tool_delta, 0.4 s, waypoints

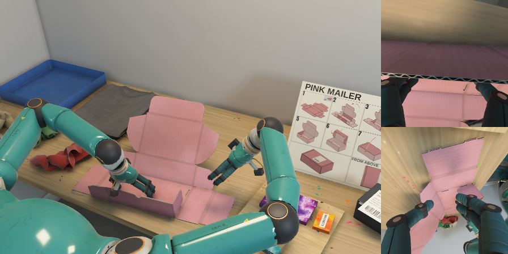R 50 850 964, -60 79 15, -45 -18 -87, 42, tips 0 -29 145, 12 29 146, -12 30 146. L -221 933 998, 16 93 33, -93 3 37, 104, tips 0 61 146, 12 -60 146, -12 -59 147. Base. Camera 954, -2 57 82, 100 4 0

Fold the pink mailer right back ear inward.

R514452554473467521506t500496501i500503501m500501500 L504501512500501500501t500499500i500497501m500500500 B500500500
